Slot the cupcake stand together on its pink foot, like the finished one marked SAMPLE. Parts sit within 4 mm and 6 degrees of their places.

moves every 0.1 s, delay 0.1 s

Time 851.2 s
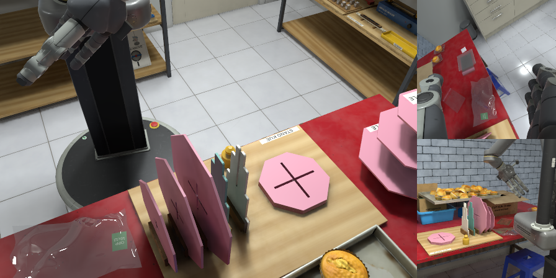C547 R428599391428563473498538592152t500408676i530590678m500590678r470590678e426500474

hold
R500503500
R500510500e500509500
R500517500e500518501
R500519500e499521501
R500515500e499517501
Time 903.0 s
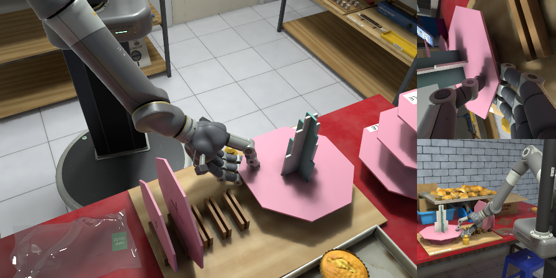C547 R524677394580560494440580504001t500486676i530511679m500511679r470511679e418553414

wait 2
R500501500t500512495i500491496m500490496r500491496
Rt500502499i500498499m500498499r500498499
Rt500499500i500501500m500501500r500501500
Rt500498500i500502500m500502500r500503500
Rt500497500i500503500m500503500r500504500
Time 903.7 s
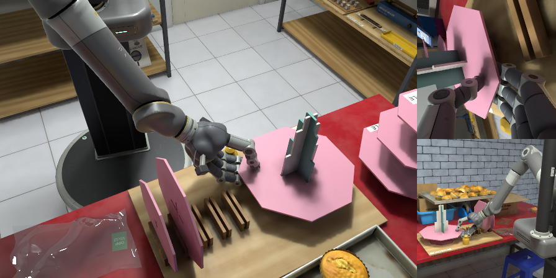C547 R524678394579561494439579504004t500485676i530513679m500512680r470513679e418553414

Rt500496500i500506499m500507499r500505499
Rt500496500i500504499m500505499r500503499
Rt500496500m500503499
R500499500t500492500i500505500m500505499r500505500
R498499499500500501500t500495500i500504500m500504499e496500500
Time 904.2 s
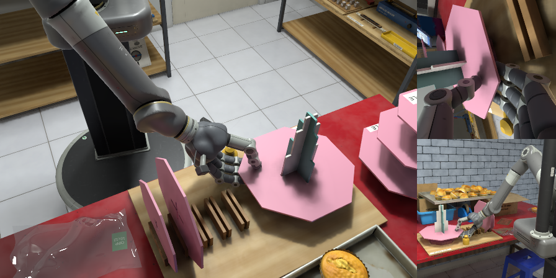C547 R524678394578562494438579504015t500479676i530518678m500518679r470517678e419552414

R496499499501500503500t500498500
R493499499501500505500t500501500m500501500
R490497499500500507500
R488494500500499509500
R488488501499499510500
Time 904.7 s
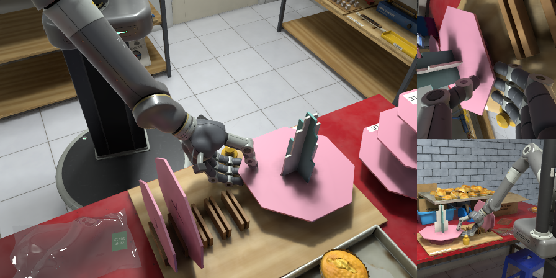C547 R520677393573569495432573505023t500476676i530522678m500522678r470522678e417549416

R490480501497499510500
R493471502495497509500t500501500i500499500r500499500
R493462500492496510500t500505498i500497499m500498499r500497499e524455546
R492457500491495511500t500501500i500499500m500499500r500499500e525455555
R492454499490494511500t500505498i500497499m500497499r500497499e524459559
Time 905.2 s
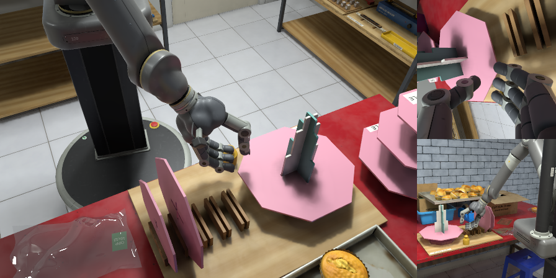C547 R514662393559580491419559495020t500478675i530520678m500521678r470520678e423531432

R493453499489494511500t500508498i500496499m500496499r500496499e518465558
R492455499489494512500t500499500i500501500m500501500r500501500e511472553
R489457498490494512500t500501500i500499500m500500501r500499500
R484461494490495512500t500496502i500502501m500501501r500501501
R479467490489495511500
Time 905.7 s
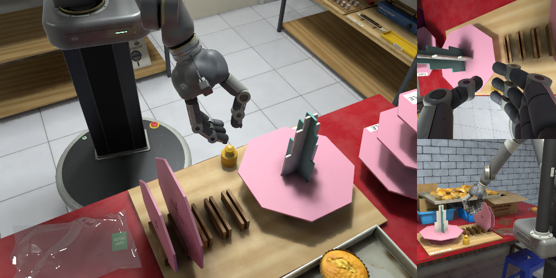C547 R509638392543588479411538475015t500481674i530519677m500520678r470519677e431513461

R471477484490495511500
R463486480491495511500
R459491477491495510500
R458494477491495510500
R460496477491496509500
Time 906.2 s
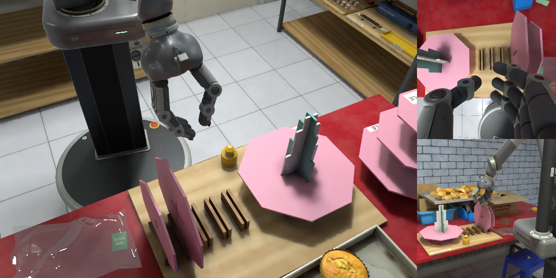C547 R490628382528590466409514462018t500479676i530520678m500520678r470519678e428508473

R465499479492496508500
R475504482495497506500
R485507486497499504500
R495507492498500503500
R500505496
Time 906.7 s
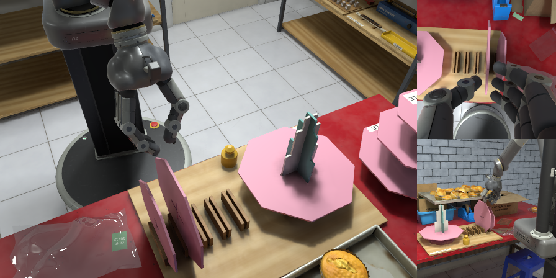C547 R475629372520588458410500456018t500479676i530520678m500520678r470519678e426508472

hold
hold
hold
hold
R500504499500499499500
R500507498
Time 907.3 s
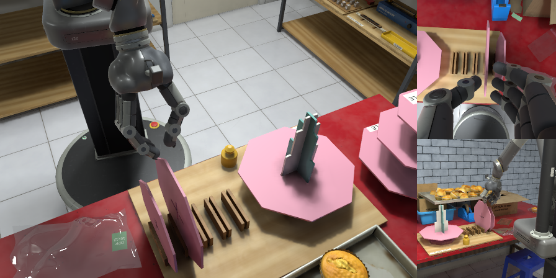C547 R476630371520588457410498456018t500479676i530520678m500520678r470519678e428509471

R501512496500500499500
R503515494499500498500
R504517492
R503517492
R504517492
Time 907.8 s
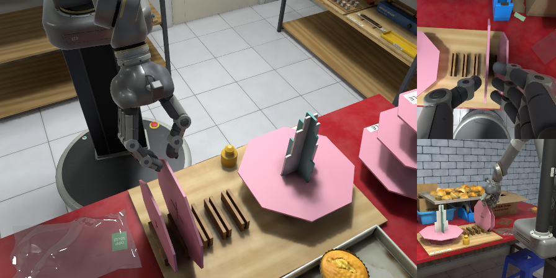C547 R477637368522587457411500455018t500479676i530520678m500520678r470519678e429511465

R504515493
R502511495
R501507497
R500503498
hold
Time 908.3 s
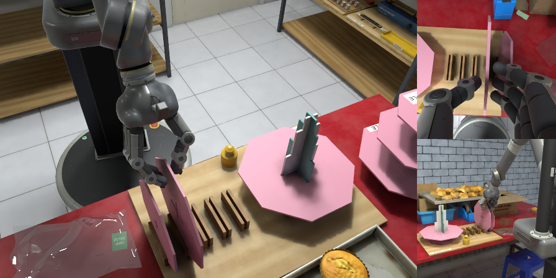C547 R478644365522587457411500455018t500479676i530520678m500520678r470519678e433514459

hold
Rt500504500i500496500m500496500r500496500
Rt500505500i500495500r500495500
Rt500505500i500495500m500495500r500495500
Rt500505500i500495500m500495500r500495500
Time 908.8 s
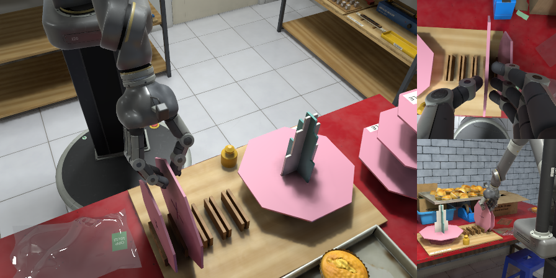C547 R478644365522587457411500455011t500482676i530516678m500517678r470516678e432515459

Rt500505500i500495500m500495500r500495500
Rt500505500i500494500m500495500r500494500
Rt500501500i500494500m500495500r500494500
Rt500501500i500499500m500499500r500498500
Rt500509496i500496498m500497498r500496498
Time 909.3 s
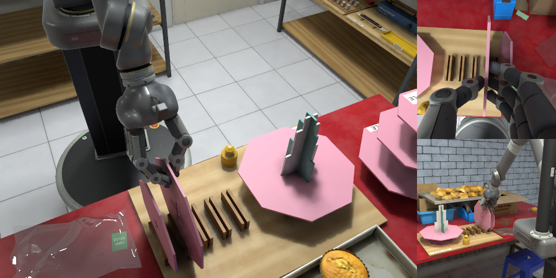C547 R478644365522587457411500455002t500485677i530510679m500511678r470510679e432515459

Rt500518492i500493496m500494497r500493496
Rt500523489i500489495m500490496r500489495
Ri500489495r500489495
Rm500490496r500488495
Rt500520490i500488495
hold
R500499500
R500496500
R500491500
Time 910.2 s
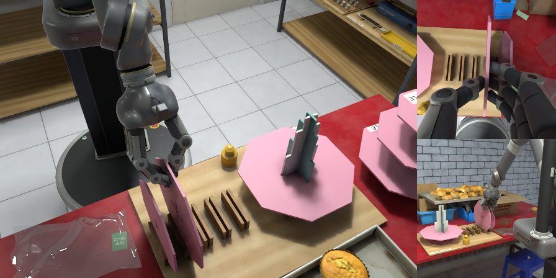C547 R478644365522587457411500455000t500488676i530510678m500510678r470510678e433515459

R500482500
R501475500500500499500
R502472501502500497500
R502472501503500494500
R502476501505499490500
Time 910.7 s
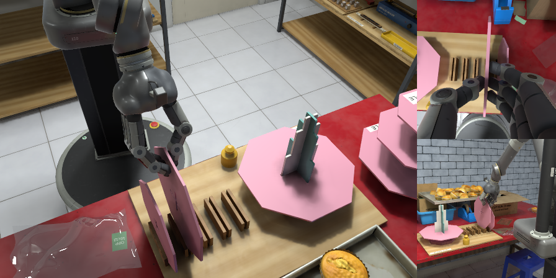C547 R479634365524588458410503455000t500488676i530510678m500510678r470510678e429512464

R503480501506499487500
R504483501507500485500
R504484502508500484500
R505485503508499483500
R505485502508499482500
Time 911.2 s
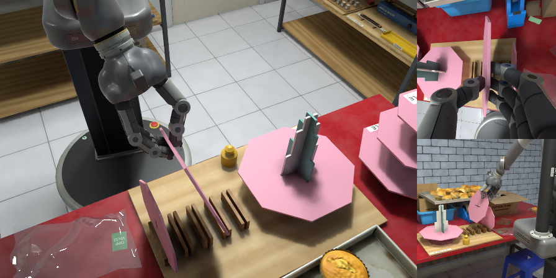C547 R481624366541585467413525457000t500488676i530510678m500510678r470510678e418510464

R504485502508500482500
R504485502508500483500
R505486502508499483500
R505486502508499483500
R504486502507500483500
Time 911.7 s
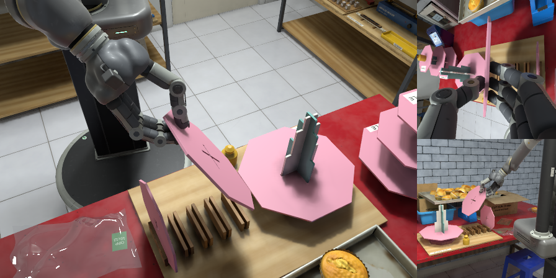C547 R484615368566572479427557462000t500488676i530510678m500510678r470510678e410511459

R504486503507500483500
R505486502508499483500
R506486502508499483500
R507489504508500483500
R509491506508500483500
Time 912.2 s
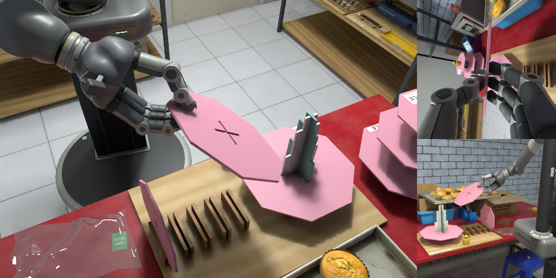C547 R487607369586550488449581472000t500488676i530510678m500510678r470510678e404515453

R516497510507499483500
R523505513507500483500
R530511518508500483500
R534515522508499484500
R536519522507500485500
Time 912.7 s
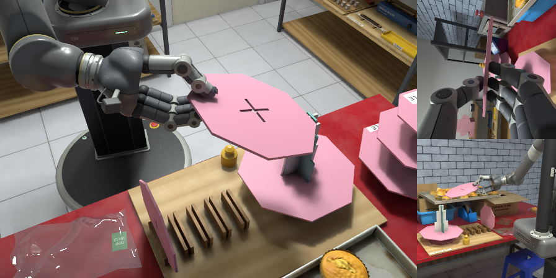C547 R499606375598519494480597487000t500487676i530510678m500510678r470510678e400522442

R536520521506500485500
R535523521505500488500
R535526521504500491500
R534528520503500493500
R531528517502500495500
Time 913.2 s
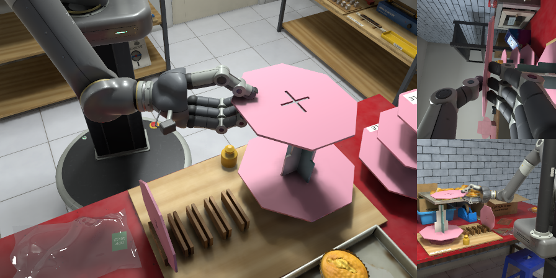C547 R517616386600497495503600497000t500487676i530510678m500510678r470510678e402540423

R523524512502500497500
R515519508501500498500
R507513505
R502507502
R500502500
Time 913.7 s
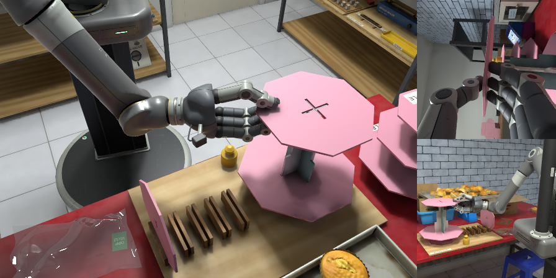C547 R530629393599490495510599500000t500487676i530510678m500510678r470510678e407555412

R500500500
hold
hold
R499501501500500499500
R499503501499500499500
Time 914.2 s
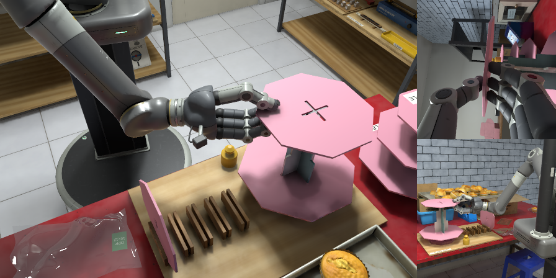C547 R530630393599490495510600500000t500487676i530510678m500510678r470510678e408555412

R498506501499500499500e495510495
R498507502499500499500
R498505501499500501500
R499503500500500505500
R500501501501500510500
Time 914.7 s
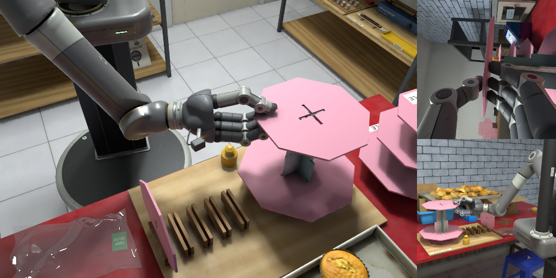C547 R530633394599490495510600499000t500487676i530510678m500510678r470510678e406558411

R501499501501499515500
R501498501500499517500
R500498501500500517500
R500498500501500518500
R500498500501500518500
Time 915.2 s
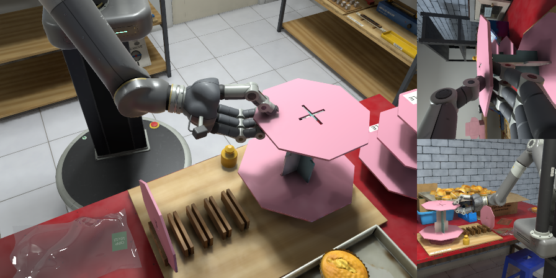C547 R530633394599517496483599500000t500488675i530510678m500510678r470510679e413540422

R501498500501500518500
R501499500501500519500
R500499500500500519500
R500498500500500517500i500487494m500489495r500486494
R500498500500500513500
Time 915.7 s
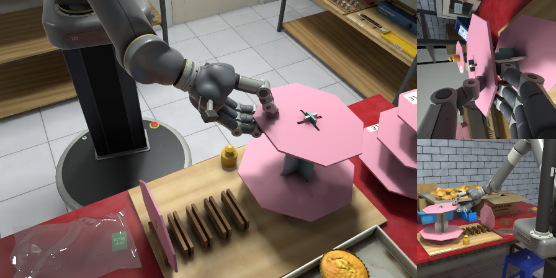C547 R530633394586552497448586501000t500489675i530511679m500511678r470511679e421524439

R500500500500500509500
R500500499
Rt500518492m500488495r500485493
hold
hold
R499503500
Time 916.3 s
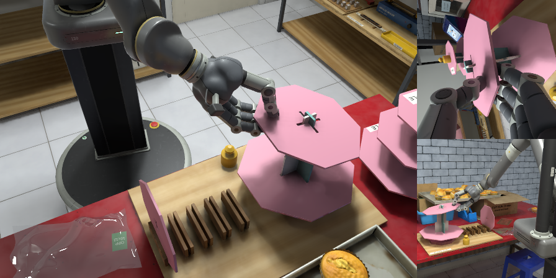C547 R530633394580560497440580501000t500489675i530511679m500512679r470511679e425521444

R499505500501500499500
R499509501501500497500
R498512500500501496500
R498514500500501495500
R498515500500500495500
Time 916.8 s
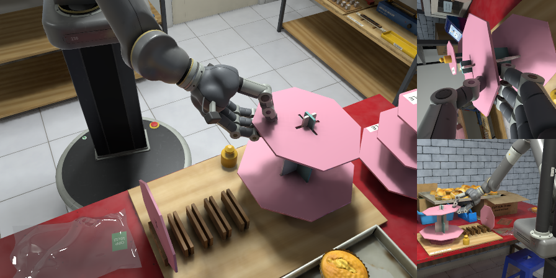C547 R530637394583555497445583502000t500489675i530512679m500512679r470511679e424524440

R498516500500500496500
R498518501500501498500
R499519501t500517493i500485493m500486494r500484492
R499521500500500500500
R498523501t500516493m500485493r500481491e499516485
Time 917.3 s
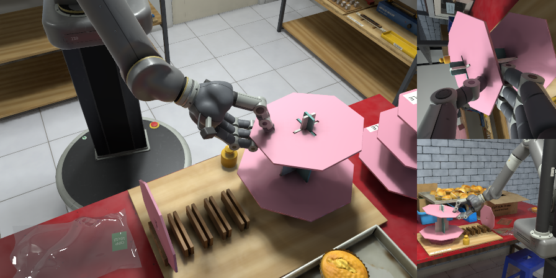C547 R530646394587549496451587502001t500489674i530512679m500513680r470514680e422531431

R497525501
R498527502t500522490i500487494m500487494r500486493
R501530502
R502532502502499507500
R504533502t500530489i500493497m500494497r500492496
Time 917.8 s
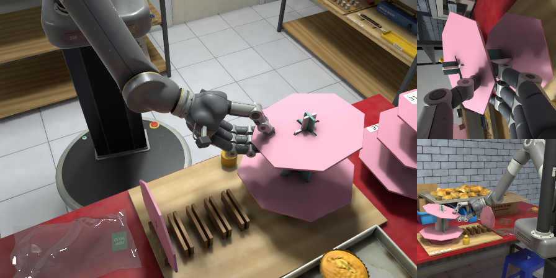C547 R528650394589545495455589502007t500476677i530505677m500506677r470506677e421537425

R506532502t500530490i500497498m500497498r500495498
R504503497500500501500t500528493i500500499m500501500r500498500
Rt500526494i500503501m500503501r500501501
Rt500522495m500502501
Rt500519495r500498499
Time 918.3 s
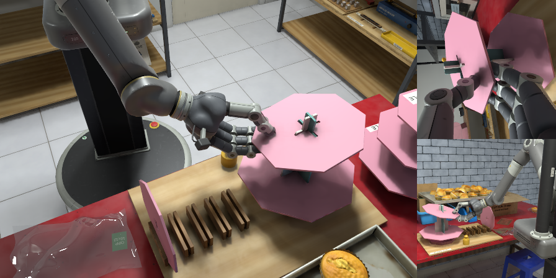C547 R528650393590543496457590501008t500477678i530508677m500508677r470508678e419538424

hold
R502507499
R501506499
R501506499
R501505499
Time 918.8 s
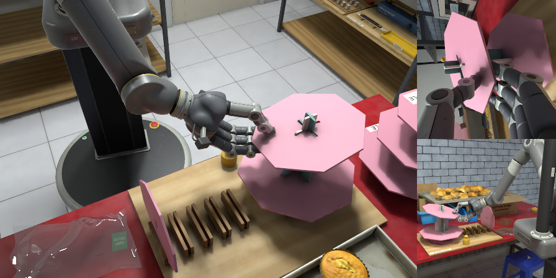C547 R528649393590544496456590501008t500478678i530509678m500510678r470509678e419537425

Rt500518494m500497499r500496498
R501504500
R500503500t500519493i500495498m500496498r500494497
R500502500
Rt500520493i500494498m500495498r500493497
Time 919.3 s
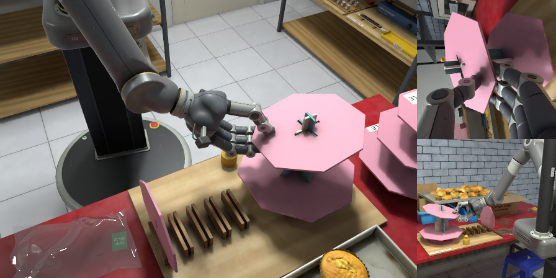C547 R528649393589545496455590501008t500479678i530509678m500510678r470510679e420536426

R500501500
R501500500501500503500t500521492i500493497m500493497r500492496
R501498500501500505500
R500494500501500508500t500521492i500491496m500491496r500489495
R500490500502500510500
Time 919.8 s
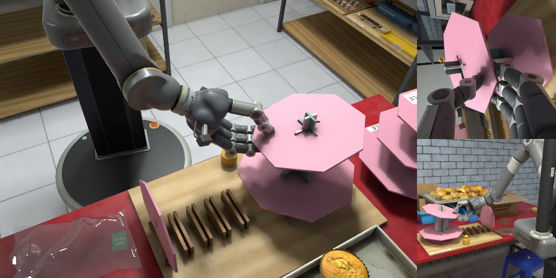C547 R528648393588547496453588502007t500481677i530510678m500511678r470511679e420535428

R501490500502500509500i500489495m500490496r500488495
R501493500502500507500
R501496500501500504500t500519492i500488495m500490496
R500498500500500502500
Rt500520491r500488495
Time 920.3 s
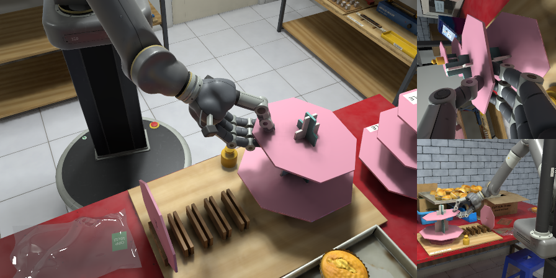C547 R528644393581558498442581505002t500484677i530509678m500509677r470509678e424528435

R499500499
Rt500522490i500487494m500489495
R499502500
R499503500
R499507500499500499500
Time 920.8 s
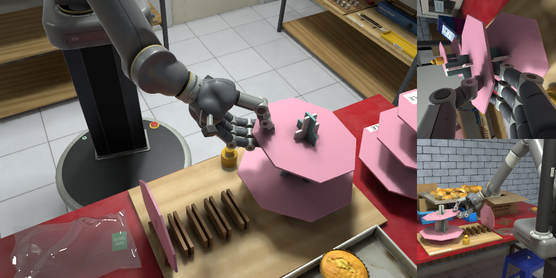C547 R528644393581558498442581505001t500484677i530509678m500509677r470509678e424528435

R499511500
R499513500499500499500
R499513500499500499500
R498514500499500499500
R498515500499500499500
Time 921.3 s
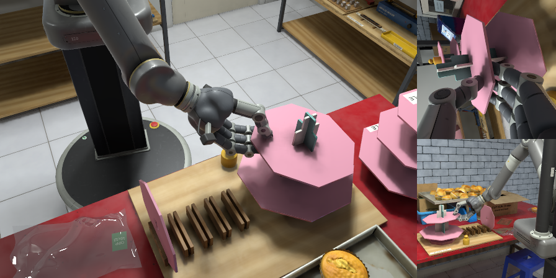C547 R528651393583556497444583503001t500484677i530509678m500509677r470509678e423532431

R499515500
R499515500
R499513500
R499510500
R499507500500500502500
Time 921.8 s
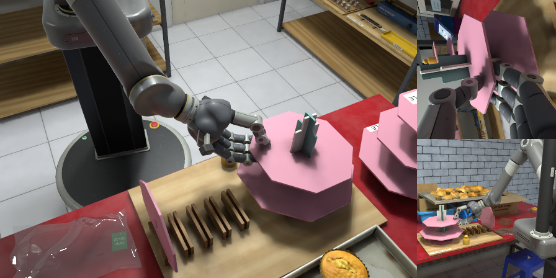C547 R528658393584554497446584502002t500484677i530509678m500510678r470509678e423538425

R499504500t500521491i500486493r500487494
R500502500
hold
hold
R499501500500500501500t500519492i500486493r500488494
Rt500509497i500494497m500495498r500494498
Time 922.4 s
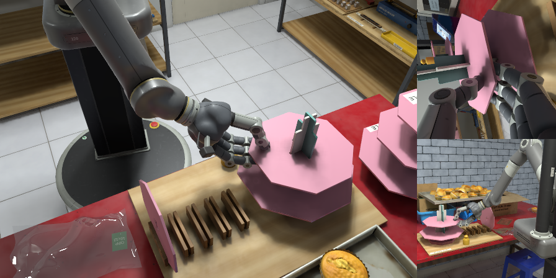C547 R528659393584555497445584502002t500484677i530510678m500510678r470510678e424539424

Rt500499500i500501500m500501500r500501500
Rt500498500i500502500m500502500r500502500
Rt500497500i500502500m500503500r500502500
Rt500497500i500503500m500503500r500503500
Rt500493499i500508499m500507499r500509499
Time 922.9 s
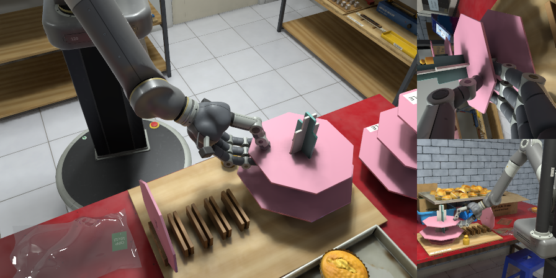C547 R527660393583555497445583502008t500482677i530512679m500513678r470512679e424539424

Rm500506500r500508500
Rt500496499i500505500m500505500r500505500
Rt500501500
Rt500502500
R499500500500500501500
R497500500500500502500
